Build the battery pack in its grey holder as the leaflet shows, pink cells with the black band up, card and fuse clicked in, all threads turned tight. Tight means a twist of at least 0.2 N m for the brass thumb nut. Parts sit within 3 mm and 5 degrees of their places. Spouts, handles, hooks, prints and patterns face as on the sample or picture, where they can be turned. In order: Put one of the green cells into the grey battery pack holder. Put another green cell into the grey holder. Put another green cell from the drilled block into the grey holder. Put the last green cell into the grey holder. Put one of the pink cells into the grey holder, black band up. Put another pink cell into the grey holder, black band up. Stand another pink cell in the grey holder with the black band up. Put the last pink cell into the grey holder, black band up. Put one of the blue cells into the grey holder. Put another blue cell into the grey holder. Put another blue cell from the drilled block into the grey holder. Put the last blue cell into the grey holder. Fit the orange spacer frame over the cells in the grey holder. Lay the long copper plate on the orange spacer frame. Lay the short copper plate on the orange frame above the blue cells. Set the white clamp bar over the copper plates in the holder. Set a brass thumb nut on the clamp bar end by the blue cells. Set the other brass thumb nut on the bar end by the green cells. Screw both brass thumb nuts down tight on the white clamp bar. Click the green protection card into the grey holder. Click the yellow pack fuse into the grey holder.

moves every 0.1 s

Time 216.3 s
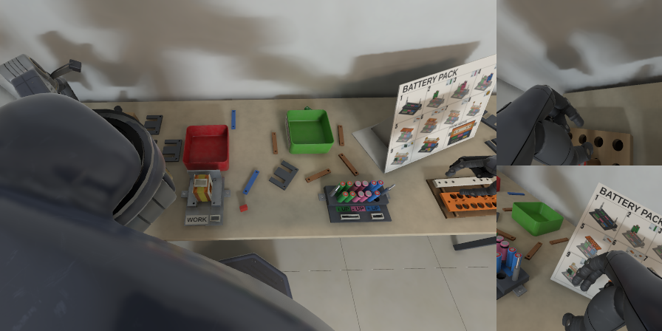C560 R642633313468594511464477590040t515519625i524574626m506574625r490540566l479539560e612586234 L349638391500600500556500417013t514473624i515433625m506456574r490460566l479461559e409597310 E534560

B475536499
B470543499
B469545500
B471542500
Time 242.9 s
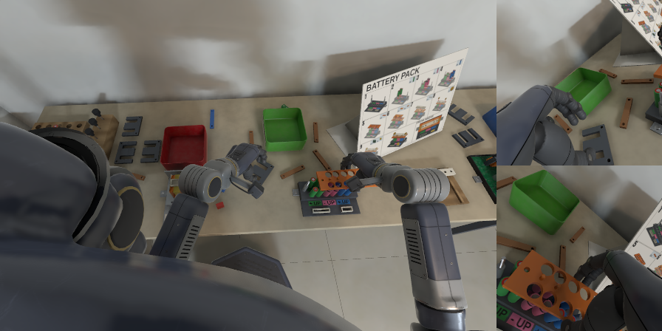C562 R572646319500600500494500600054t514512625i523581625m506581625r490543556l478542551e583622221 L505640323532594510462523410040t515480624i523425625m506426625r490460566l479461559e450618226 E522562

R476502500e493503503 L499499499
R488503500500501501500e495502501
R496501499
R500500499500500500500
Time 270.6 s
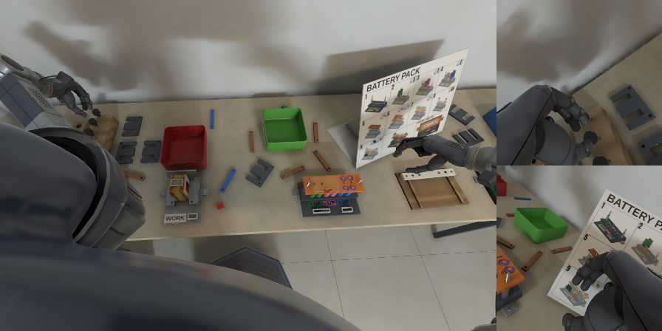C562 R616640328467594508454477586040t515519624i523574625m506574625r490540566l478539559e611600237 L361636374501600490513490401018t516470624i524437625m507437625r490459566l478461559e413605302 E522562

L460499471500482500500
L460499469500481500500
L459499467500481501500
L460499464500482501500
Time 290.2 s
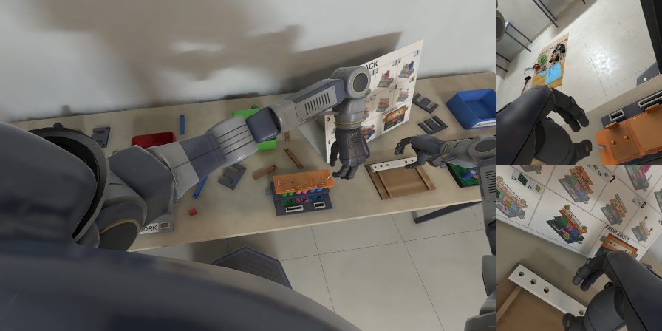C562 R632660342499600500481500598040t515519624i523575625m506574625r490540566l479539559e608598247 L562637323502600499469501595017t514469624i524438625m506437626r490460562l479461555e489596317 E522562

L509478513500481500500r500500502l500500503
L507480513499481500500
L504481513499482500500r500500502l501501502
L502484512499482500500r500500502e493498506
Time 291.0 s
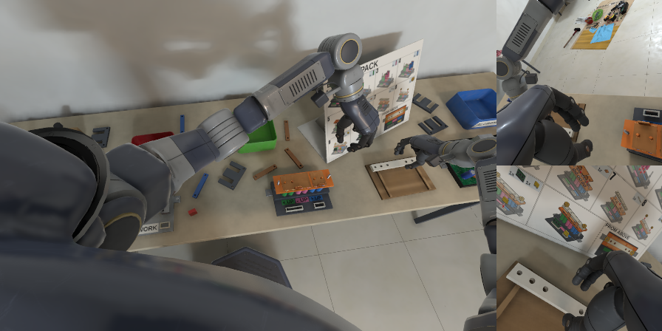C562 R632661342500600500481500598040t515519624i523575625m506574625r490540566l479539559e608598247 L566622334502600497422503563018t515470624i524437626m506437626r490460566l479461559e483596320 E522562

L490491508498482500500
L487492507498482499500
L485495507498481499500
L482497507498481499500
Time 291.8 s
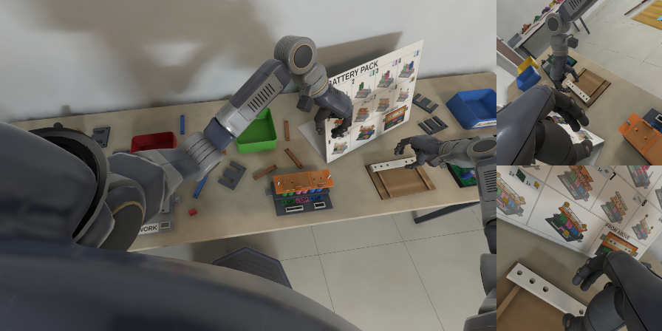C562 R632661342500600500481500598040t515519624i523575625m506574625r490540566l479539559e608598247 L552619340507599492401508511018t515470624i524437626m506437626r490460566l479461559e468610314 E522562

L470504503498482498500
L468506502497482498500
L466507502497483498500
L463509501498483498500
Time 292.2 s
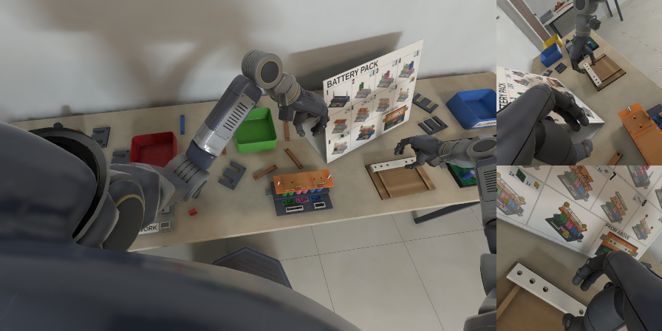C562 R632661342500600500481500598040t515519624i523575625m506574625r490540566l479539559e608598247 L540621342513599491402511486018t515470624i524437626m506437626r490460566l479461559e459619304 E522562

L461510500498482497500
L459511500498482497500
L457513499498483497500
L455515498498483496500
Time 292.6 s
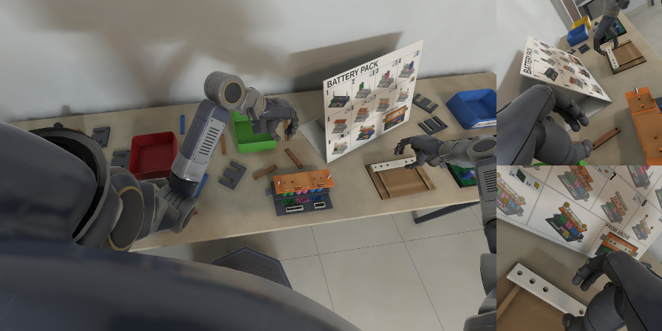C562 R632661342500600500481500598040t515519624i523575625m506574625r490540566l479539559e608598247 L521626342521598493411516456018t515470624i524437626m506437626r490460566l479461559e452627286 E522562

L454516498498483496500
L451517497499483496500
L450518496499483496500
L452519496499484496500
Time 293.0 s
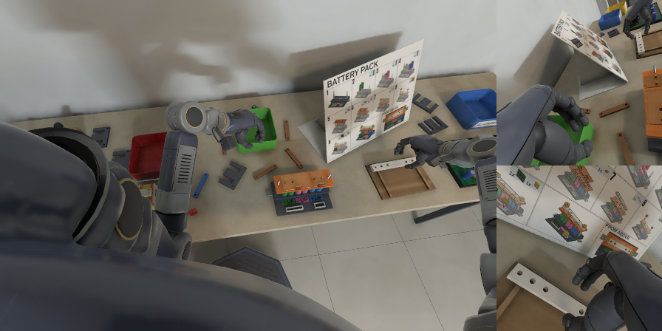C562 R632661342500600500481500598040t515519624i523575625m506574625r490540566l479539559e608598248 L503633342528596497425520437018t515470624i524437626m506437626r490460566l479461559e453630263 E522562

L456518496500486497500
L466513497500490498500
L478508498500494498500
L489504499
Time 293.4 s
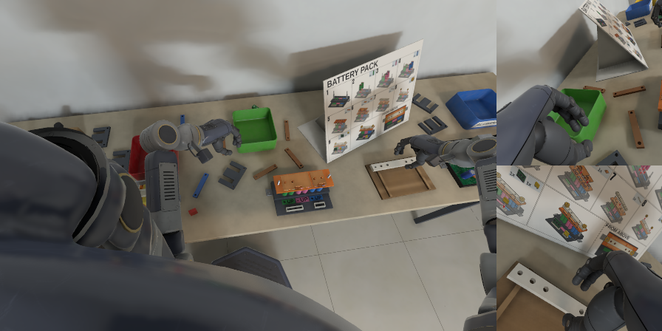C562 R632661342500600500481500598040t515519624i523575625m506574625r490540566l479539559e608598248 L486640341534594502440523423018t515470624i524437626m506437626r490460566l479461559e457628251 E522562

hold
hold
hold
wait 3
L500500500
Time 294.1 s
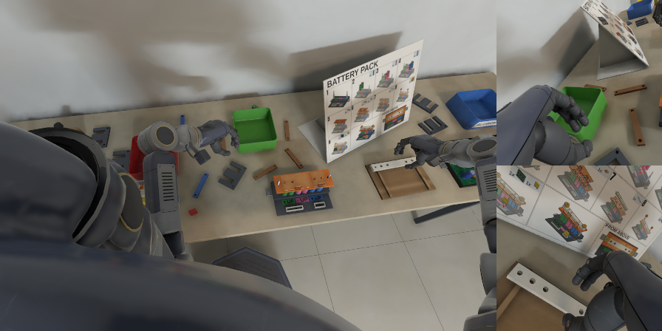C562 R632661342500600500481500598040t515519624i523575625m506574625r490540566l479539559e608598248 L485640341533594502440523423018t515470624i524437626m506437626r490460566l479461559e457628251 E522562

hold
L499500499
hold
hold
R499507499
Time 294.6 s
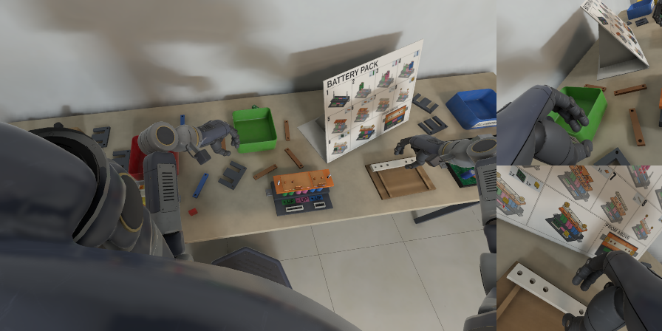C562 R632661342500600500481500598040t515519624i523575625m506574625r490540566l479539559e608598248 L485640341533594502440523423018t515470624i524437626m506437626r490460566l479461559e457628251 E522562

R498515499499501500500t500504500i500496500m500496500
R498517500t500505500i500495500m500495500e496500506
R498513500t500505500i500495500
R499507499t500504500i500495500m500495500
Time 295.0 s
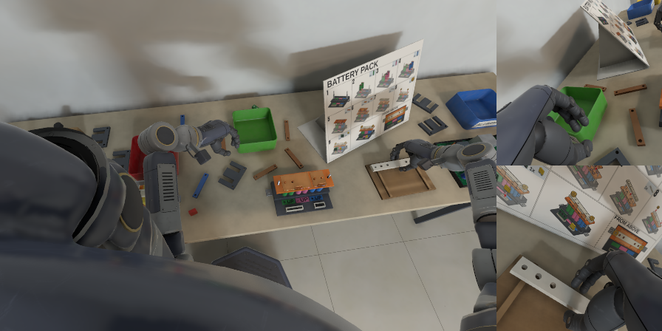C562 R632668342500600499482501598031t515524624i523570625m506570625r490540566l479539559e607599250 L485640341533594502440523423018t515470624i524437626m506437626r490460566l479461559e457628251 E522562

Rt500504500i500495500m500495500
Rt500504500i500495500m500495500
Rt500504500i500495500m500495500
Rt500504500i500495500m500495500
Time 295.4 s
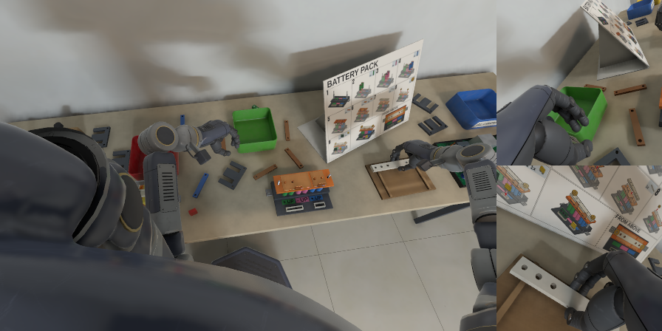C562 R632668342500600499482501598022t516527625i524564626m506564625r490540566l479539559e607599250 L485640341533594502440523423018t515470624i524437626m506437626r490460566l479461559e457628251 E522562

Rt499499500i500497500m500498500
Rt500508498i500497499m500497499
Rt501517495i499494498m500494497r500500497l501501498
Rt502523493i499491497m500492496
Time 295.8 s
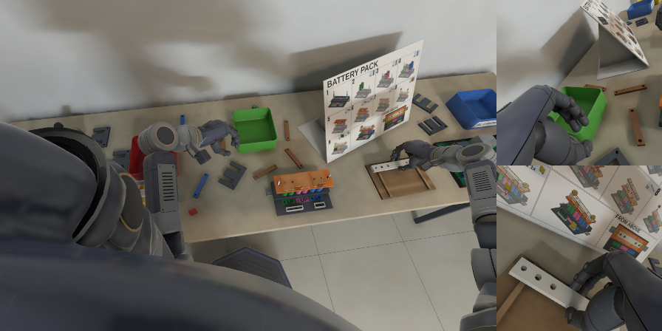C562 R632668342500600499482501598020t515528624i524563625m506563625r490540565l479539559e607599250 L485640341533594502440523423018t515470624i524437626m506437626r490460566l479461559e457628251 E522562

Rm500491496r500500497l501501497
Rt502521493i498489496m499489495r500500497
Rr500500497l500500498
R499497499r500500497l500500498
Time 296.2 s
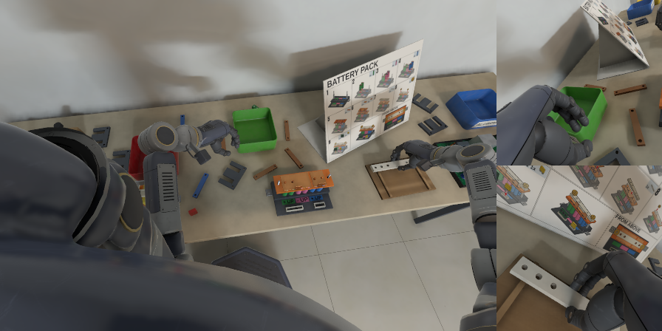C562 R632668342500600499482501598019t515529624i523563625m506563625r490540561l479540555e607599250 L485640341533594502440523423018t515470624i524437626m506437626r490460566l479461559e457628251 E522562

R499489499
R499478499m500490496r500501497l500501498
R499464499
R497455499
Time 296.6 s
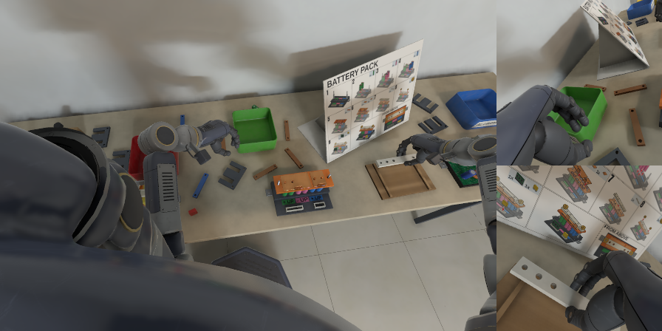C562 R632657342500600500482500598019t515529624i523563625m506563625r490541558l479541553e609597247 L485640341533594502440523423018t515470624i524437626m506437626r490460566l479461559e457628251 E522562

R491454497r499501498l500501498e513487488
R481460495
R467472492500501500500
R455485489r500502499
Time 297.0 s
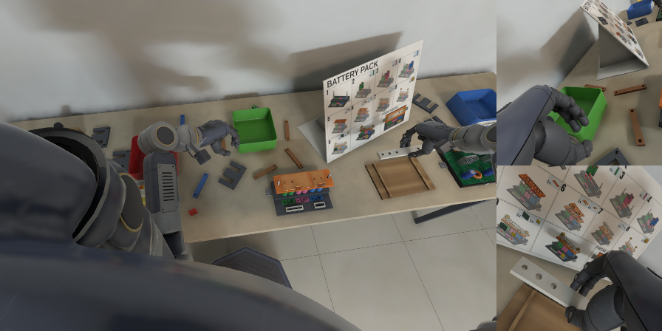C562 R621642340500600500483500598019t515529624i523563625m506563625r490541556l478542552e613594240 L485640341533594502440523423018t515470624i524437626m506437626r490460566l479461559e457628251 E522562

R450495487
R449498487e494511485
R448499487500501500500e494511488
R448499487e492512491
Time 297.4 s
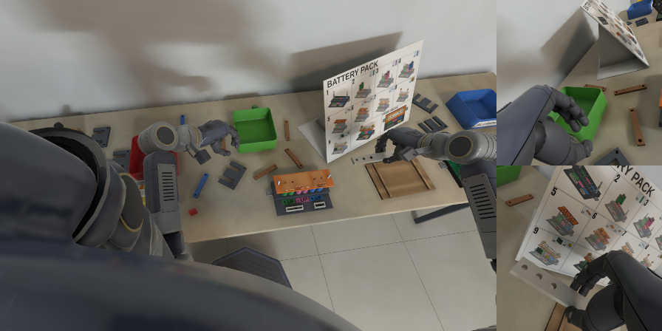C562 R599641334500600500484500599019t515529624i523563625m506563625r490543556l478542551e610600233 L485640341533594502440523423018t515470624i524437626m506437626r490460566l479461559e457628251 E522562

R448499487e490513494
R448499487e489513497
R448500487500501500500e488513500
R448499487e487513502
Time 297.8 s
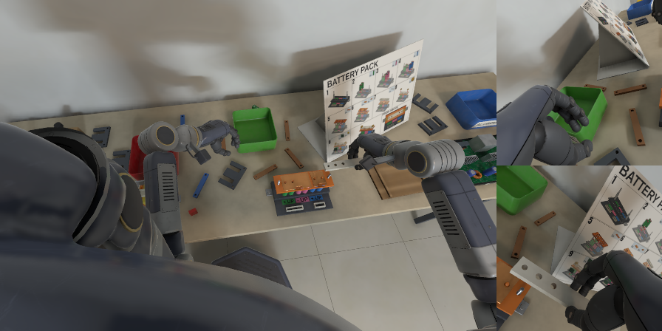C562 R577641329501600500485500599019t515529624i523563625m506563625r490543556l478542551e606606231 L485640341533594502440523423018t515470624i524437626m506437626r490460566l479461559e457628251 E522562

R449499487e486513505
R449500487500501501500e486513507
R449500487
R451500487
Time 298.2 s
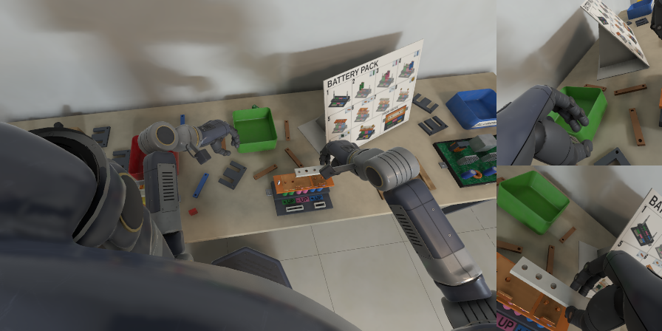C562 R554641324500600500486500599019t515529624i523563625m506563625r490543556l478542551e599612233 L485640341533594502440523423018t515470624i524437626m506437626r490460566l479461559e457628251 E522562

R460502489
R471506492
R484511495
R493513498
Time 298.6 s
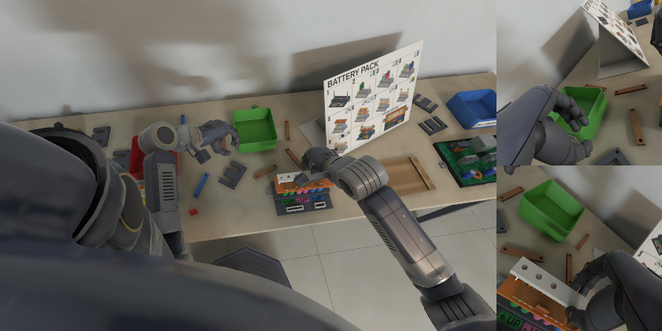C562 R544645321500600500486500599019t515529624i523563625m506563625r490543556l478542551e593616235 L486640341533594502440523423018t515470624i524437626m506437626r490460566l479461559e457628251 E522562

R499509499
hold
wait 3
R500499499500501500500
hold
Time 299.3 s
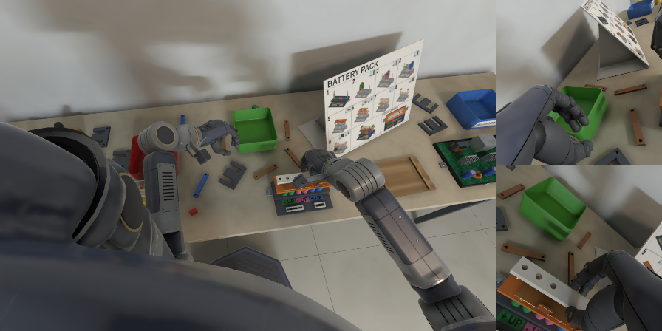C562 R544646321500600500486500599019t515529624i523563625m506563625r490543556l478542551e592617234 L485640341533594502440523423018t515470624i524437626m506437626r490460566l479461559e457628251 E522562

R500499499
hold
hold
R500501500
R500503501499499500500
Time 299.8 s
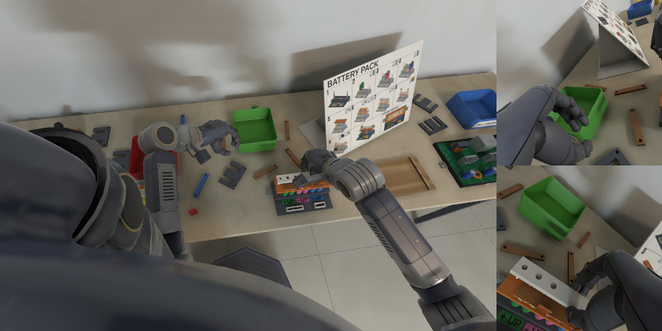C562 R544647321500600500486500599019t515529624i523563625m506563625r490543556l478542551e592617234 L485640341533594502440523423018t515470624i524437626m506437626r490460566l479461559e457628251 E522562

R499504501
R499505500
R499505499
R499505499
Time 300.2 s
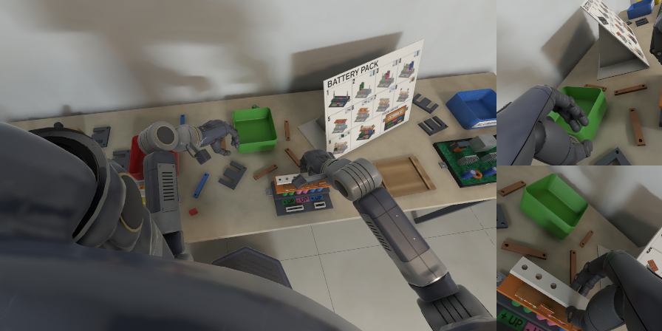C562 R544649322500600499486501599019t515529624i523563625m506563625r490543556l478542551e592617234 L485640341533594502440523423018t515470624i524437626m506437626r490460566l479461559e457628251 E522562

R500505499e502498498
R500505499
R500505499
R499505499
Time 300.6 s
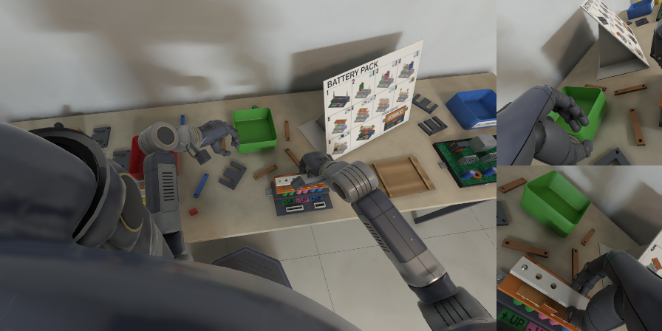C562 R544652322500600499486501599019t515529624i523563625m506563625r490543556l478542551e592617234 L485640341533594502440523423018t515470624i524437626m506437626r490460566l479461559e457628251 E522562

R500505499
R500505499
R499504499
hold
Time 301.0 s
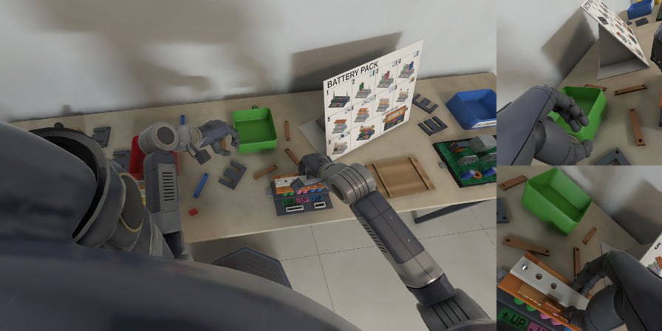C562 R544654322500600499486501599019t515529624i523563625m506563625r490543556l478542551e592618233 L485640341533594502440523423018t515470624i524437626m506437626r490460566l479461559e457628251 E522562

hold
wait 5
Rt501511497i500495498m500495498 L491495498500497500500
Rt500499500i500499500m500499500 L480492497500495500500
R499499498t500499500i500502500m500502500 L467493496500492500500
